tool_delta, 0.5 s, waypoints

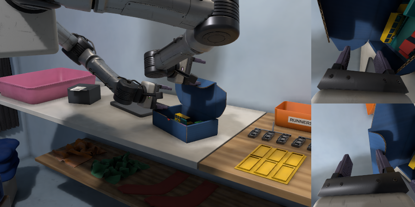R 142 209 1082, 83 24 51, -20 97 -13, 63. L 32 327 1187, 82 26 51, -22 97 -13, 63. Base. Camera 431, 0 28 96, 100 1 0

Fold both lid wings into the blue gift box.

R500475489500501500501 L500503500500501500501 B500500500
